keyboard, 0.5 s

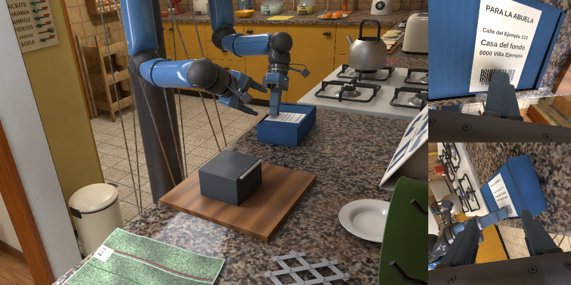R 94 383 1064, 64 56 52, -44 83 -35, 60. L 161 469 1186, -16 91 -38, -45 -41 -79, 0. Base. Camera 542, -3 43 90, 100 8 0

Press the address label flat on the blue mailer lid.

L> d6 r20 w2 z40
